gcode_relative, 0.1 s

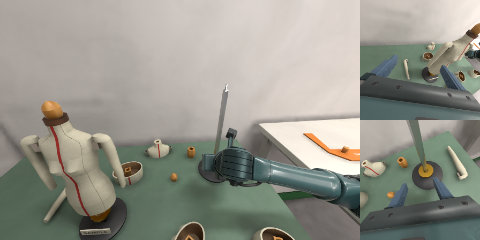R 471 -170 837, 70 -9 -71, -16 -99 -3, 66. L 333 410 1023, 77 -45 -44, -47 -88 8, 110. Base. Head -6 29. Camera 120 -10 1214, 87 -9 -48, -10 -99 0

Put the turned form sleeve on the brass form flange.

T1 G91 G1 X8.3 Y20.5 Z-2.0 A-0.6 B0.3 C-4.9 S65.7
